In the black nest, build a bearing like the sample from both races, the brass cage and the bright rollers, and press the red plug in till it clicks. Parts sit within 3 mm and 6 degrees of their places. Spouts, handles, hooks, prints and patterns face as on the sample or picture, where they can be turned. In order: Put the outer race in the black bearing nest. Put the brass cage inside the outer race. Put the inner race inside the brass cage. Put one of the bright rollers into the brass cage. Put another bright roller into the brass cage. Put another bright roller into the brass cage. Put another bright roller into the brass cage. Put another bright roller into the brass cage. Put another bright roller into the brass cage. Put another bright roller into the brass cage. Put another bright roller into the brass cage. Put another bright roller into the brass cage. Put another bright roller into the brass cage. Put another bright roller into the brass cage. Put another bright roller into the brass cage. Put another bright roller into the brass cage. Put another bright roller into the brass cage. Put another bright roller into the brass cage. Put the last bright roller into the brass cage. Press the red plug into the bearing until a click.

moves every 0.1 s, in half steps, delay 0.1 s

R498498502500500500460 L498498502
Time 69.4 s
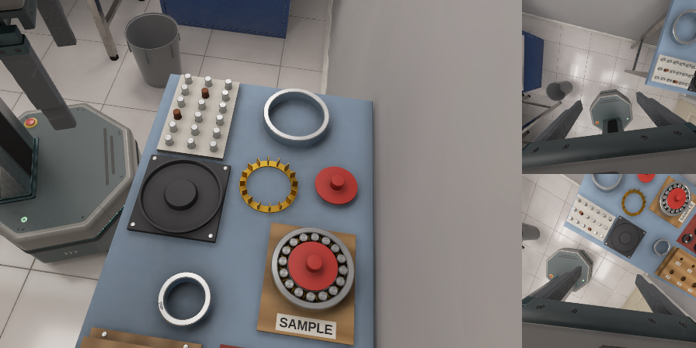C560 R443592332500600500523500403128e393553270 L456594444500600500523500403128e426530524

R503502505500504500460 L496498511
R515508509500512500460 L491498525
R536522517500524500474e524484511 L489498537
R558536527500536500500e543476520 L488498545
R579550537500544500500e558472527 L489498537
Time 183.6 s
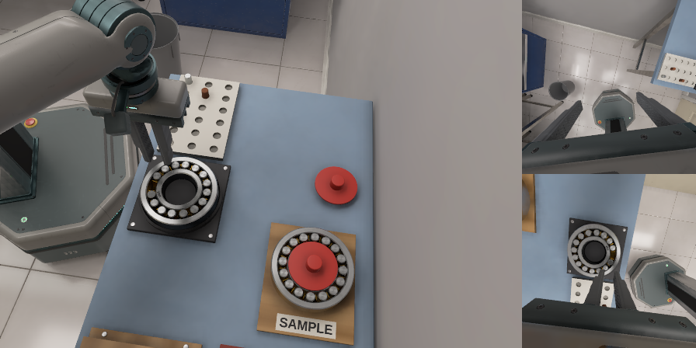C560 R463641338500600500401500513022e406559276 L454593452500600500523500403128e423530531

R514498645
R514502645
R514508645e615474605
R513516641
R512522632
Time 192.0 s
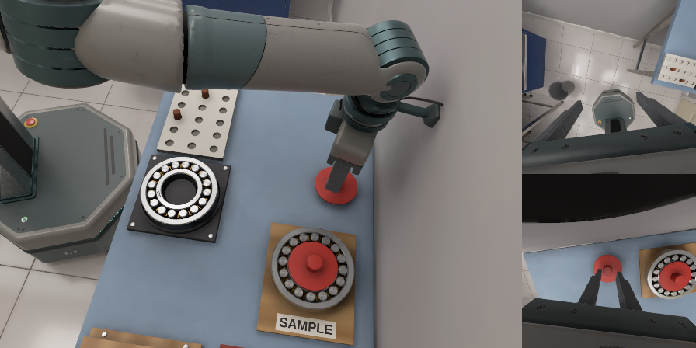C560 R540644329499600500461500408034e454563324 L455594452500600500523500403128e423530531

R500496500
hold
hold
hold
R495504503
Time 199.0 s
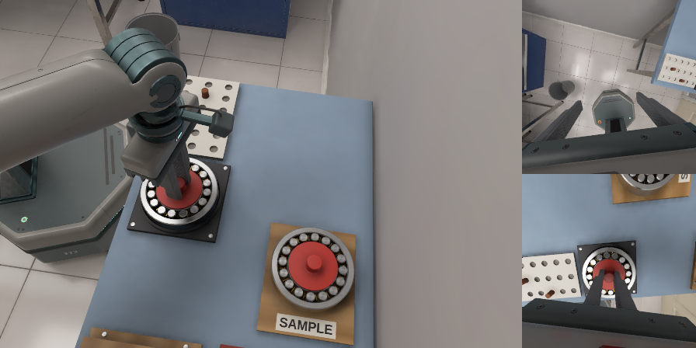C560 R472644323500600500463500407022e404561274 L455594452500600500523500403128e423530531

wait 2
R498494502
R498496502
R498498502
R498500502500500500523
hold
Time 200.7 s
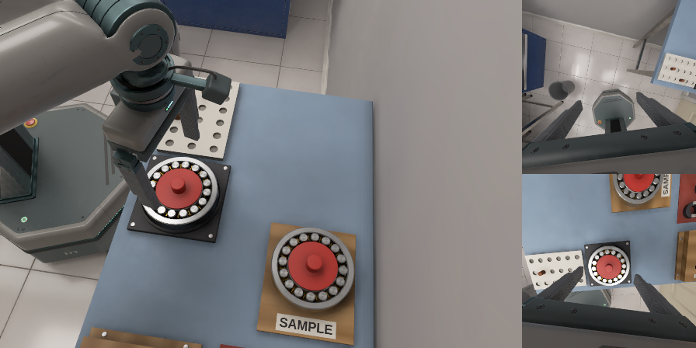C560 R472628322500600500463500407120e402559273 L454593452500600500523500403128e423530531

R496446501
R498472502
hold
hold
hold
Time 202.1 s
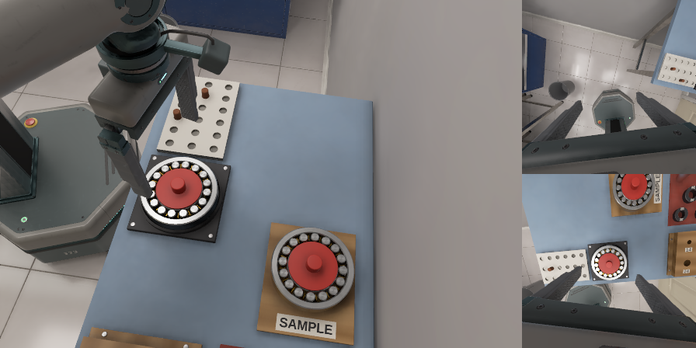C560 R472617323500600500463501407128e402557274 L454593452500600500523500403128e423530531

hold
hold
hold
hold
hold
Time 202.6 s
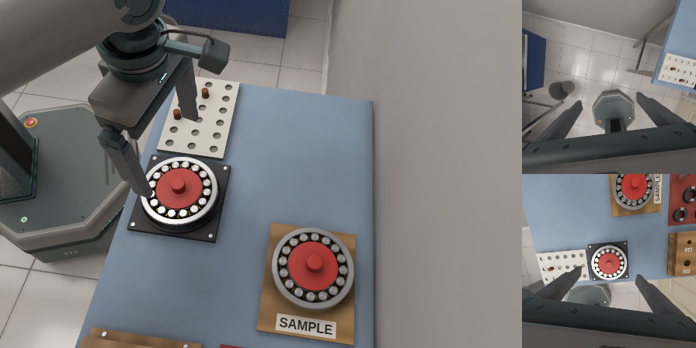C560 R472617323500600500463501407128e402557274 L454593452500600500523500403128e423530531

done
